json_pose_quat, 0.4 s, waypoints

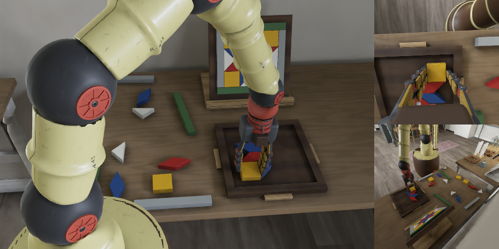R 343 -418 52, 0 1 -100, 0 100 1, 57. Base. Camera -317 -177 870, 72 -6 -70, -8 -100 0
{"arm": {"position": [0.343, -0.418, 0.052], "rotation": [0.001, -0.001, -1.000, -0.004], "gripper": 0.057}, "base": [0.000, 0.000, 0.000]}

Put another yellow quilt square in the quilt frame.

{"arm": {"position": [0.343, -0.418, 0.055], "rotation": [0.000, -0.001, -1.000, -0.004], "gripper": 0.069}}
